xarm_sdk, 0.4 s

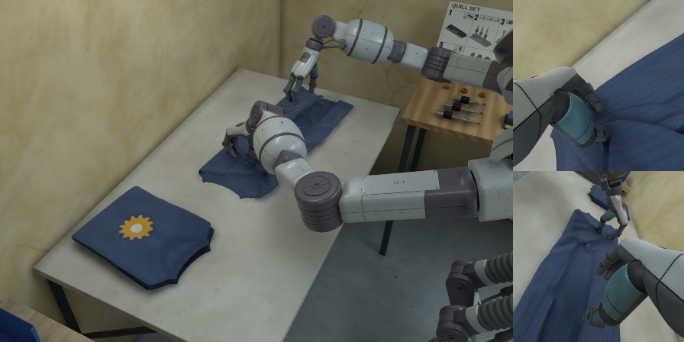R 834 -322 925, 0 0 -100, 33 94 0, 75, tips 21 10 153, 30 106 155, 6 105 155. L 929 -5 836, 0 0 -100, -99 16 0, 31, tips 21 -32 153, 30 -84 154, 6 -83 155. Base. Camera 253 1228 1989, 34 -67 -66, -90 -44 -1
right.set_servo_cartesian([833.8, -321.8, 924.9, -179.8, 0.0, 160.7])
right.set_gripper_position(536)
right.move_thumb(21.4, 10.1, 153.5)
right.move_index(29.9, 105.8, 154.7)
right.move_middle(5.7, 105.3, 154.6)
left.set_servo_cartesian([928.8, -5.0, 835.9, 180.0, 0.3, -99.2])
left.set_gripper_position(222)
left.move_thumb(21.2, -32.1, 153.3)
left.move_index(30.2, -84.1, 154.2)
left.move_middle(5.9, -83.1, 154.7)
base.move(0.0, 0.0, 0.0)

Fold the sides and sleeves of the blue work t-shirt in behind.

right.set_gripper_position(538)
right.move_thumb(21.5, 10.2, 153.5)
right.move_index(30.4, 105.1, 154.7)
right.move_middle(5.2, 105.9, 154.8)
left.set_servo_cartesian([934.8, -5.9, 835.1, 180.1, 0.3, -99.2])
left.set_gripper_position(224)
left.move_thumb(21.1, -31.4, 153.2)
left.move_index(30.1, -83.7, 154.2)
left.move_middle(5.9, -83.7, 154.7)
base.move(0.1, 0.0, 0.0)
